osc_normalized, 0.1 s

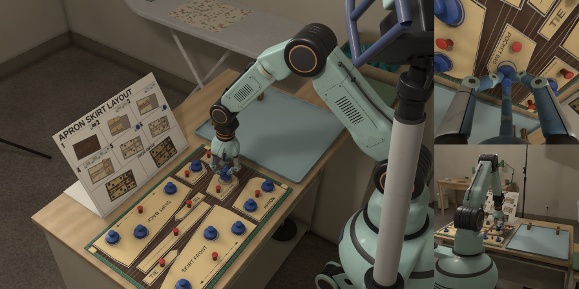R 474 49 56, -1 0 -100, 100 0 -1, 11, tips 0 -14 146, 12 6 146, -11 6 146. Base. Camera -141 919 1126, 45 -60 -67, -80 -60 0

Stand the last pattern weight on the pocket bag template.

[0.000, 0.000, -0.025, 0.000, 0.000, 0.000, 1.00, 0.000, 0.000, 0.000, 0.000, 0.000, 0.000, 0.000, 0.000, 0.000, 0.000, 0.000, 0.000]
